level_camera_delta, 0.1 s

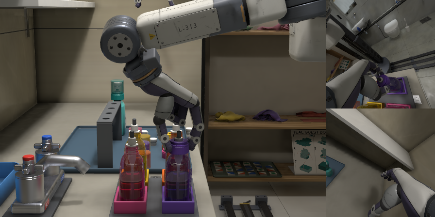R -28 -16 1772, 0 100 0, -99 0 17, 96, tips 15 -12 123, 21 106 124, 4 106 125, -13 107 122, -28 104 102. L 28 248 924, -1 100 0, -93 -1 -37, 29, tips 24 -24 124, 23 -70 125, 5 -66 124, -10 -43 56, -22 -42 51. Base. Camera 377, 0 19 98, 100 0 0

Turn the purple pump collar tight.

R500500499t500500500 L500500499500500500485t489470490i499517495m501510496r500500500l500500500 B500500500
